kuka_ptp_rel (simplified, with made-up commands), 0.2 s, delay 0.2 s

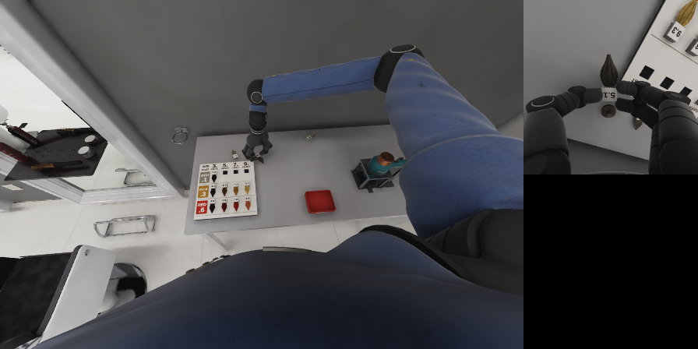R joints 81 29 -104 101 -72 -9 53, 696 -77 895, -2 3 -100, -32 95 4, 19, tips 0 -24 159, 15 17 160, -15 18 160. Torso joints 861. Base. Head -9 59. Camera 125 -16 1661, 51 -7 -86, -15 -99 0

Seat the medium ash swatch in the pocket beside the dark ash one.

PTP_REL {A1 -0.93, A2 -4.68, A3 0.96, A4 -1.21, A5 -0.69, A6 -1.15, A7 12.02}
GRIP(4.2)
